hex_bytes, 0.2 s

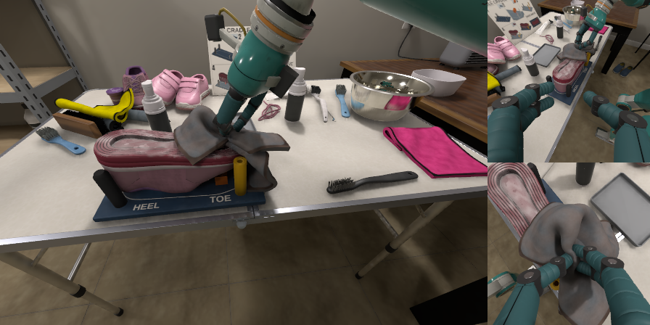R -29 163 272, -41 89 21, 46 0 89, 0, tips 0 -1 145, 12 11 150, -12 17 143. L -334 22 138, 69 58 45, 54 1 -84, 40, tips 0 29 146, 12 -28 147, -12 -28 146. Base. Head -6 41. Camera 296, 0 66 75, 100 0 0

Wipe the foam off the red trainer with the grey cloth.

8A1793821800800800FEE800800800800800800800800800800800800800800800AF4800800800800800800800800800800800800800800
